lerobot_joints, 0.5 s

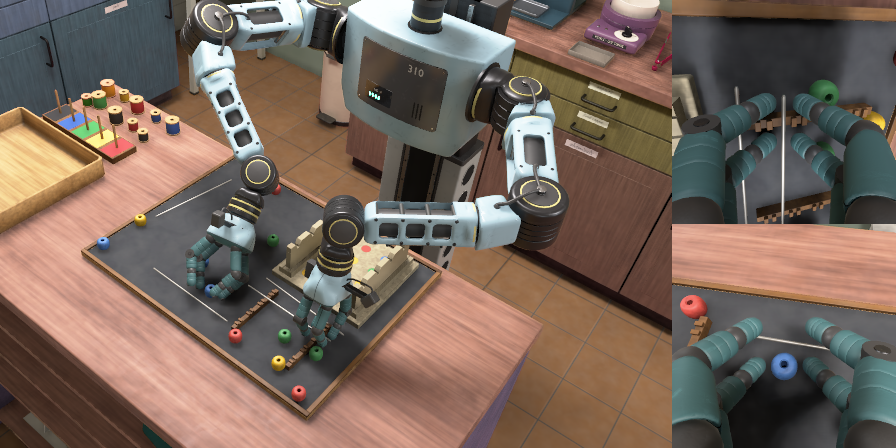R joints 104 21 -127 98 -146 49 13, 617 -46 40, 77 14 -62, 18 -98 0, 32, tips 19 -24 131, 19 24 131, -19 24 131, -19 -24 131. L joints 84 38 -91 92 -108 80 56, 559 163 29, 24 5 -97, 97 -1 24, 12, tips 19 14 131, 19 -14 131, -19 -14 131, -19 14 131. Torso joints 685. Base. Camera 1174 576 949, -62 -41 -67, -61 79 8
{"right_j1.pos": 103.7, "right_j2.pos": 20.5, "right_j3.pos": -126.9, "right_j4.pos": 98.3, "right_j5.pos": -146.0, "right_j6.pos": 48.7, "right_j7.pos": 13.3, "right_grip.pos": 29, "right_thumb_x.pos": 18.7, "right_thumb_y.pos": -23.9, "right_thumb_z.pos": 131.1, "right_index_x.pos": 18.6, "right_index_y.pos": 24.2, "right_index_z.pos": 130.9, "right_middle_x.pos": -18.6, "right_middle_y.pos": 24.0, "right_middle_z.pos": 131.0, "right_ring_x.pos": -18.6, "right_ring_y.pos": -23.9, "right_ring_z.pos": 131.1, "left_j1.pos": 84.2, "left_j2.pos": 37.8, "left_j3.pos": -90.9, "left_j4.pos": 92.1, "left_j5.pos": -108.2, "left_j6.pos": 80.1, "left_j7.pos": 55.9, "left_grip.pos": 11, "left_thumb_x.pos": 18.5, "left_thumb_y.pos": 14.3, "left_thumb_z.pos": 131.0, "left_index_x.pos": 18.6, "left_index_y.pos": -13.8, "left_index_z.pos": 131.1, "left_middle_x.pos": -18.6, "left_middle_y.pos": -13.8, "left_middle_z.pos": 131.0, "left_ring_x.pos": -18.6, "left_ring_y.pos": 13.7, "left_ring_z.pos": 131.1, "t1.pos": 684.6, "forward.pos": 0.0, "left.pos": 0.0, "turn_left.pos": 0.0}

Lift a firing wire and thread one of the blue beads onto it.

{"right_j1.pos": 103.5, "right_j2.pos": 20.4, "right_j3.pos": -126.9, "right_j4.pos": 98.0, "right_j5.pos": -146.1, "right_j6.pos": 48.6, "right_j7.pos": 13.3, "right_grip.pos": 19, "right_thumb_x.pos": 18.7, "right_thumb_y.pos": -18.9, "right_thumb_z.pos": 131.1, "right_index_x.pos": 18.6, "right_index_y.pos": 19.2, "right_index_z.pos": 130.9, "right_middle_x.pos": -18.6, "right_middle_y.pos": 19.0, "right_middle_z.pos": 131.0, "right_ring_x.pos": -18.6, "right_ring_y.pos": -18.9, "right_ring_z.pos": 131.1, "left_j1.pos": 84.2, "left_j2.pos": 37.8, "left_j3.pos": -90.9, "left_j4.pos": 92.0, "left_j5.pos": -108.2, "left_j6.pos": 80.0, "left_j7.pos": 55.9, "left_grip.pos": 1, "left_thumb_x.pos": 18.5, "left_thumb_y.pos": 9.3, "left_thumb_z.pos": 131.0, "left_index_x.pos": 18.6, "left_index_y.pos": -8.8, "left_index_z.pos": 131.1, "left_middle_x.pos": -18.6, "left_middle_y.pos": -9.7, "left_middle_z.pos": 130.9, "left_ring_x.pos": -18.6, "left_ring_y.pos": 8.7, "left_ring_z.pos": 131.1, "t1.pos": 684.6, "forward.pos": 0.0, "left.pos": 0.0, "turn_left.pos": 0.0}
